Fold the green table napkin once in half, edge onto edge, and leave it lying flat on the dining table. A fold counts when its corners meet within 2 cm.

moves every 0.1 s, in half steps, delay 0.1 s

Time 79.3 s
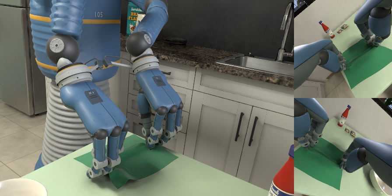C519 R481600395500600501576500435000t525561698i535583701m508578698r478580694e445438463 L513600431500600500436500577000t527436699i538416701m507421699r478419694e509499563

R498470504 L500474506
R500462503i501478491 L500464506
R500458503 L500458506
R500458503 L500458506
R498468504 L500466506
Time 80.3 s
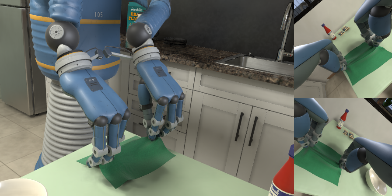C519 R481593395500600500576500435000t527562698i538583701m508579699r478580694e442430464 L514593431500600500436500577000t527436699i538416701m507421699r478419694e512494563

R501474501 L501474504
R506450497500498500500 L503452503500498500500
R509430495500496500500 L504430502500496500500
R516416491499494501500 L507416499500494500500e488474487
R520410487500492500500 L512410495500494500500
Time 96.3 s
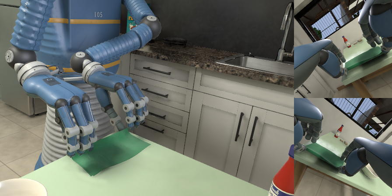C519 R461596409529593477574463444031t526546698i537603700m507603699r478603694e439444455 L491596448543584467433554550030t527453698i537397700m507397700r478397694e505523570

R497484506515500519500 L497484506524522511500e546472512
R494480508520500528500 L494478508530526518500e555464512
R490478512524500532500 L491476511533522527500e552462512
R485480513525500534500 L485480513534514534500e539468510
R481486515523502531500 L485484513532508538500e525480507
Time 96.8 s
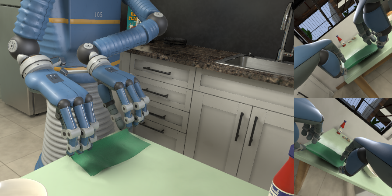C519 R459594411514599491579484441031t526546698i537603700m507603699r478603694e440432461 L489594450529593478436536568030t526453698i537397700m507397700r478397694e515517573

R480494513517500528500 L484492512529502541500e513488502
R481502512515500522500 L487500509528500540500
R485512511511500517500 L491512508527500538500
R490520509 L494520505521500532500
R494526508504500507500 L497524506516500523500
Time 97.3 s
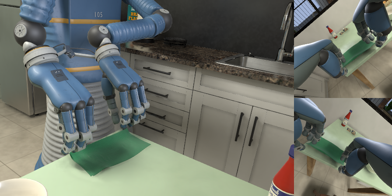C519 R455595413499600501580501440031t526546698i537603700m507603699r478603694e440427464 L485595452506600496432507573030t526453698i537397700m507397700r478397694e517515573

R497524506 L498522504509500516500
R498520504 L498518504504500507500
hold
R498504504
hold
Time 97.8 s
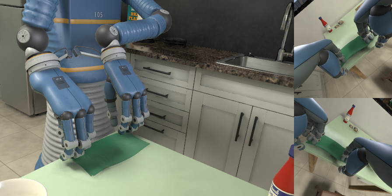C519 R455599414497600503580504440031t526546698i537603700m507603699r478603694e441431463 L484599452497600503432496573030t526453698i537397700m507397700r478397694e516516573

L500498503
hold
hold
hold
hold
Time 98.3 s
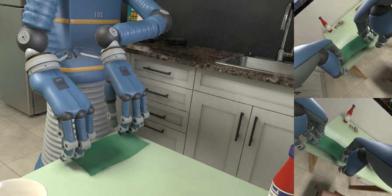C519 R455600414497600502580504440031t526546698i537603700m507603699r478603694e441431463 L485600452497600502432496573030t526453698i537397700m507397700r478397694e516516573

R501496501
L500496503
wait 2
R498488504499500499500 L500488503
R498476504 L500478503499500499500
R497456506495500494500 L498458504496500496500e502490496
R495436507492500491500 L495436507492500491500e505482493
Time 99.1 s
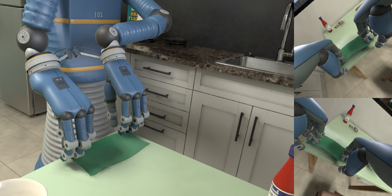C519 R455598413498600502580503440031t526546698i537603700m507603699r478603694e441429464 L485598452497600502432497573030t526453698i537397700m507397700r478397694e517515573

R490414512488500484500 L488414511488500484500e509474495
R481398518485500481500 L481398518484500479500e510462491
R473392524483500475500 L471392524483500475500e506462489
R465396530483500475500 L463396531483500475500e502464487
R465416532484500477500 L463414531485500478500
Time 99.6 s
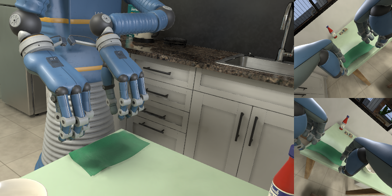C519 R453582415509599492579488440030t526547698i537603700m507603699r478603694e436418467 L483582454509599492432512572030t526453698i537397700m507397700r478397694e520509573

R466438528487500482500 L466436528488500481500
R478462520492500488500 L476460519494500487500
R487480512
hold
hold
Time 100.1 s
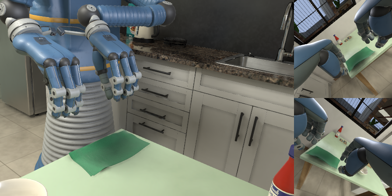C519 R448572419519597484577476441030t526547698i537603700m507603699r478603694e432414466 L478572458519597484434524571030t526453698i537397700m507397700r478397694e520506572

hold
L498496504
hold
hold
hold
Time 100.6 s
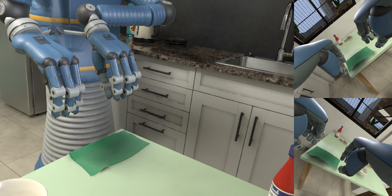C519 R448572419519597485577476441030t526547698i537603700m507603699r478603694e432414466 L478572458519597485434524571030t526453698i537397700m507397700r478397694e520506572

hold
hold
hold
hold
hold
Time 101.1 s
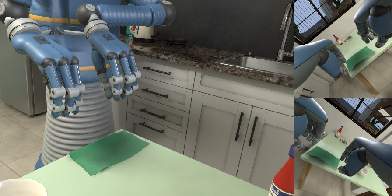C519 R448572419519597485577476441030t526547698i537603700m507603699r478603694e432414466 L478572458519597485434524571030t526453698i537397700m507397700r478397694e520506572

done
